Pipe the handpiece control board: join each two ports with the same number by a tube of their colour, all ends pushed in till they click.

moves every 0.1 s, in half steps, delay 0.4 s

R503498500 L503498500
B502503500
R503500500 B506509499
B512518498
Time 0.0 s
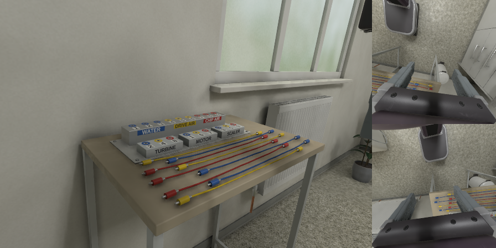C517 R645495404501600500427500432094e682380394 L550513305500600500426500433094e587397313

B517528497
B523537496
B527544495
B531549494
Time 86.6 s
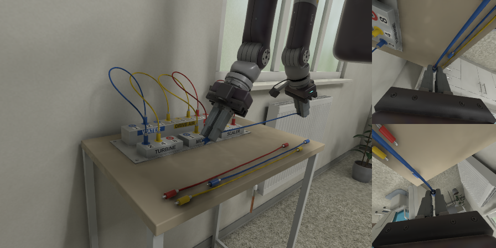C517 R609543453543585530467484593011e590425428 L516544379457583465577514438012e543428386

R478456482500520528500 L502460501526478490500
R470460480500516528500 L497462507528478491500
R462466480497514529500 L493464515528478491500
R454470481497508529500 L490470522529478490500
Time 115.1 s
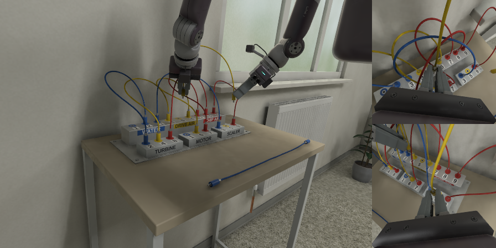C517 R544535454435575513520500598011e595426427 L498531449499576566600502500012e519431376

R501520496 L502518494
R501506496 L503506497
L503502497500502500500
hold
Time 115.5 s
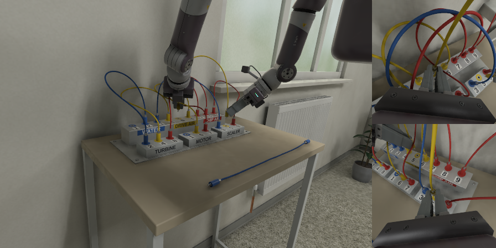C517 R542550457430571513518500598011e594443431 L495544454501571570600500499012e516447378

hold
hold
hold
hold
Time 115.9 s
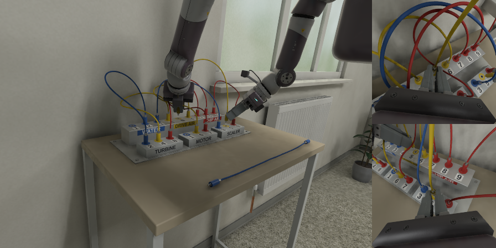C517 R542553456431571513519500598011e593446431 L496547453501571570600500499012e516449378

hold
R501506498502500501500 L501506498
R503516500 L503514500502500501500
R503518500 L503514500
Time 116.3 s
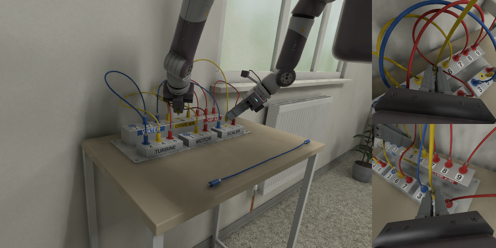C517 R542553456431571513518500598011e593446431 L496547453501571570600500498012e515449378

R501512498 L501512498
R500506497 L502516494498500499500
R498504499 L502524491496500499500
R497504500 L504536488493498499500
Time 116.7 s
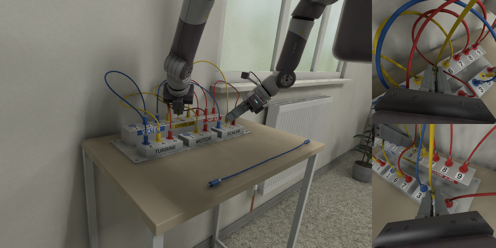C517 R542556457430570513518500598011e594449432 L496549454501571571600501498012e516452378

R496506502 L505548484487498500500
L505548484
R497506500 L504538485490500497500
R500512497498500496500 L502520491494500498500
